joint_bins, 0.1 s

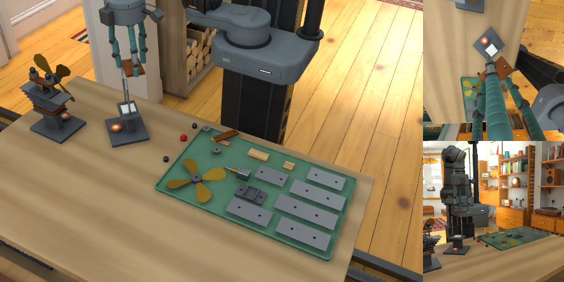R joints 84 -77 15 94 -24 85 11, 415 -191 253, -1 1 -100, -67 -74 -1, 62. Torso joints 787. Base. Camera 1233 449 899, -67 -32 -67, -45 89 3

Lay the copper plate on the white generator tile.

129 131 130 127 129 127 124 111 128 128 128 128
